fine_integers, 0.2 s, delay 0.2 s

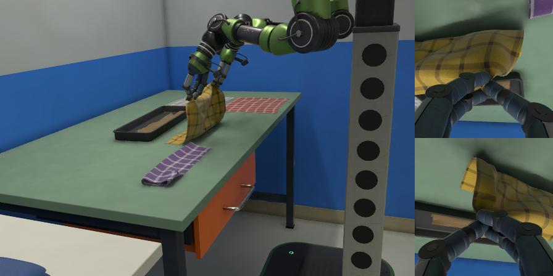R 444 -121 967, 38 21 -90, -47 88 0, 0, tips 0 -4 144, 12 0 146, -12 6 147. L 443 109 966, 38 -20 -90, 32 94 -7, 0, tips 0 10 145, 12 -2 147, -12 -2 146. Base. Camera -120 1336 1204, 37 -88 -28, -93 -37 -5
44420,-12055,96671,-6593,26243,1517,0,0,-363,14405,1151,29,14563,-1152,629,14716,44279,10889,96566,4213,26804,-1994,0,0,966,14468,1152,-169,14675,-1152,-190,14561,0,0,0

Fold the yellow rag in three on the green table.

40085,-12042,92408,-6741,26789,1744,16,0,940,13742,1152,-997,14048,-1151,-676,14091,39923,10893,92290,4288,27421,-2160,0,0,-460,13831,1151,1080,14106,-1152,695,14152,-6,-4,-1
